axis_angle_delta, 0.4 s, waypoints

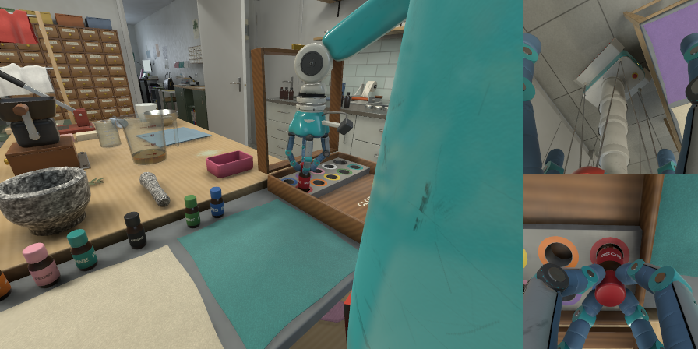R 289 -563 949, 0 1 -100, 91 42 1, 17, tips 0 -15 123, 15 0 123, 0 15 123, -15 0 123. L 323 327 1169, 0 1 -100, 100 -1 0, 126, tips 0 73 123, 73 0 123, 0 -73 123, -73 0 123. Base. Head -60 24. Camera 123 -80 1152, 46 -79 -41, -86 -51 0

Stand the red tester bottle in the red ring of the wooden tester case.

right position: 0.0 0.0 -1.0; rotation: -0.85 -0.47 0.23 0.1; gripper: 0.2; thumb: 0.0 1.3 -0.7; index: -2.0 0.0 -1.2; middle: 0.0 -2.0 -1.2; ring: 1.9 0.0 -1.1
left position: 0.0 0.0 0.0
base: 0.0 0.0 0.0
